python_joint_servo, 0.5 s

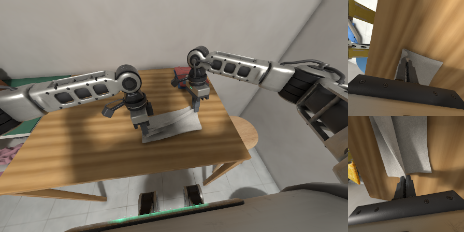R joints 74 32 -81 87 -94 100 -46, 442 -153 59, -22 -4 -97, 96 18 -23, 4. L joints 75 29 -86 106 86 -92 -3, 362 68 56, -17 -2 -98, 97 19 -18, 4. Torso joints 340. Base. Head -8 52. Camera 114 -10 446, 61 -9 -79, -14 -99 0
right.servo_j([1.297, 0.567, -1.409, 1.524, -1.642, 1.739, -0.809])
right.gripper.move(0.004)
left.servo_j([1.306, 0.501, -1.498, 1.842, 1.508, -1.599, -0.048])
left.gripper.move(0.004)
torso.move(0.340)
base.move(0.000, 0.000, 0.000)
head.move(-0.140, 0.907)

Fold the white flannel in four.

right.servo_j([1.280, 0.447, -1.438, 1.272, -1.660, 1.724, -0.942])
right.gripper.move(0.000)
left.servo_j([1.257, 0.461, -1.497, 1.609, 1.563, -1.591, -0.241])
